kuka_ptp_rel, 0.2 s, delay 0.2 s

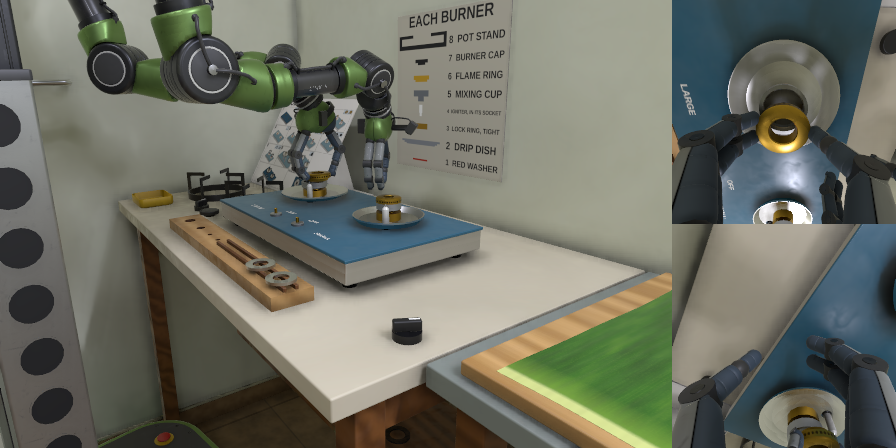R joints 8 5 90 25 -63 138, 556 -251 921, 0 0 -100, -88 -47 0, 49, tips 0 -34 145, 12 32 147, -12 32 146. L joints -48 14 82 -23 -62 -143, 467 -149 942, 1 0 -100, 96 -27 0, 52, tips 0 35 145, 12 -34 147, -12 -34 147. Torso joints 782. Base. Camera -264 -991 1131, 65 71 -27, 73 -69 -3

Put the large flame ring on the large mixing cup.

R: GRIP(49.3)
L: PTP_REL {A1 0.52, A2 -0.37, A3 0.63, A4 0.36, A5 -0.04, A6 -0.65}
L: GRIP(37.3)
